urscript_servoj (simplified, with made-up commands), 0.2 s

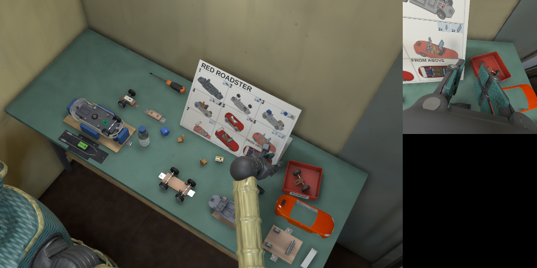R joints 127 85 58 116 58 67 59, 725 -593 906, 65 -26 -71, -38 -92 -1, 32. Torso joints 459. Camera -40 -687 2355, 45 22 -87, 47 -88 1
servoj([2.2225, 1.4859, 1.0193, 2.0173, 1.0204, 1.1772, 1.0276])
rq_move(182)
set_torso([0.459])

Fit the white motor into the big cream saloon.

servoj([2.2286, 1.4532, 1.0163, 2.0660, 1.0885, 1.1092, 0.9382])
